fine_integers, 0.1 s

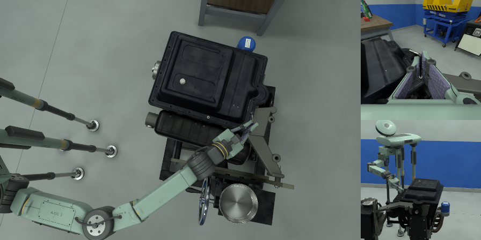R 513 830 1023, -5 95 -31, 100 5 0, 4. Camera 476 552 1885, -14 9 -99, 56 83 0
51296,83045,102260,-13931,-14718,-10105,378

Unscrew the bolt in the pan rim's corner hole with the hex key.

51158,83018,102260,-14898,-14123,-10669,0
